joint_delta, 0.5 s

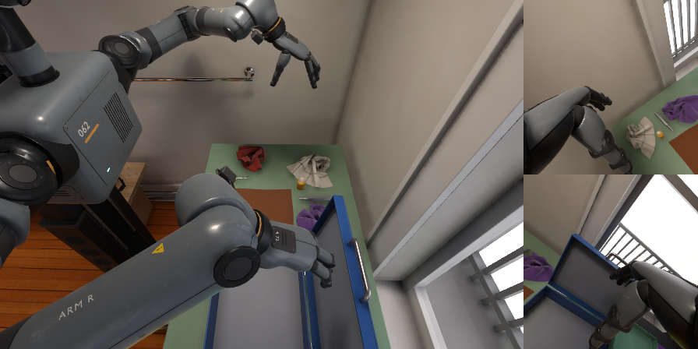R joints 40 93 -27 111 -100 67 -146, 538 -281 379, 0 0 -100, 100 0 0, 96, tips 17 -13 122, 29 106 123, 6 107 125, -18 107 121. L joints 53 79 -33 124 68 -83 55, 571 234 434, 0 0 -100, -100 0 0, 96, tips 17 13 122, 29 -106 123, 6 -107 125, -18 -107 121. Torso joints 736. Base. Camera 504 -460 825, -3 65 -76, 100 3 -2

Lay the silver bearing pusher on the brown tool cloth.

R502496498498497502500500 L498502501501500502499500 B500500489
